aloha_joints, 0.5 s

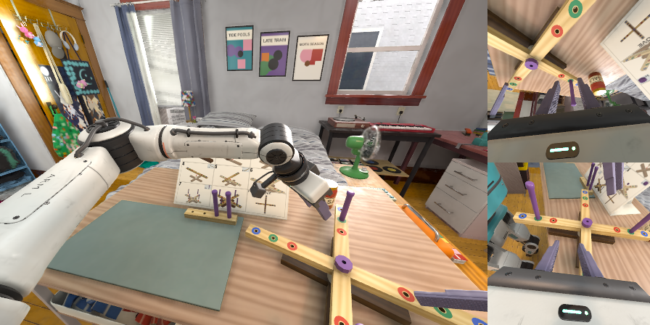R joints 108 78 -114 110 139 -58 109, 411 -202 115, 6 77 -64, 100 -8 0, 48. L joints 105 30 -94 102 83 -59 36, 551 -4 172, 45 -41 -79, 66 75 0, 45. Torso joints 348. Base. Camera 154 38 476, 82 37 -43, 41 -91 0
[1.829, 0.523, -1.644, 1.774, 1.443, -1.023, 0.622, 0.35, 1.881, 1.354, -1.985, 1.925, 2.420, -1.011, 1.905, 0.38, 0.348, 0.000, 0.000, 0.000]

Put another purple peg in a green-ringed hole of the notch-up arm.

[1.784, 0.935, -1.572, 1.896, 1.715, -1.010, 0.059, 0.32, 1.879, 1.303, -2.012, 1.565, 2.534, -1.237, 1.663, 0.45, 0.348, 0.000, 0.000, 0.000]
